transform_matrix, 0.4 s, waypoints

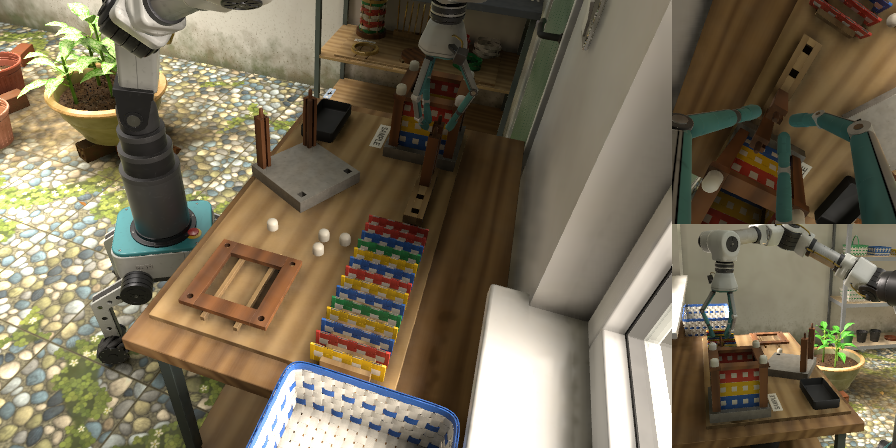R 630 -414 962, 3 -1 -100, -86 50 -3, 29, tips 0 -36 199, 12 7 199, -12 7 199. Base. Camera 247 -1252 1481, 17 73 -67, 98 -19 5
matrix: -0.503 -0.864 0.031 0.630 -0.864 0.503 -0.012 -0.414 -0.005 -0.033 -0.999 0.962; gripper: 0.029; thumb: 0.000 -0.036 0.199; index: 0.012 0.007 0.199; middle: -0.012 0.007 0.199
base: 0.000 0.000 0.000

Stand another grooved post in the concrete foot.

matrix: -0.509 -0.860 0.030 0.632 -0.860 0.509 -0.011 -0.415 -0.006 -0.031 -0.999 0.925
